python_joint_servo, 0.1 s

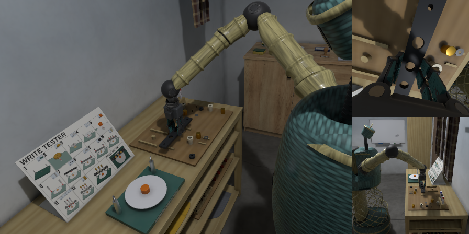R joints 130 35 34 107 -63 -56 -44, 727 -232 79, 1 0 -100, -100 -1 -1, 42. Torso joints 540. Base. Camera 105 595 794, 51 -68 -53, -84 -52 -13
arm.servo_j([2.271, 0.618, 0.593, 1.866, -1.103, -0.971, -0.765])
arm.gripper.move(0.042)
torso.move(0.540)
base.move(0.000, 0.000, 0.000)

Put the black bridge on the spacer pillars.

arm.servo_j([2.301, 0.586, 0.643, 1.867, -1.059, -1.020, -0.736])
arm.gripper.move(0.032)
torso.move(0.539)
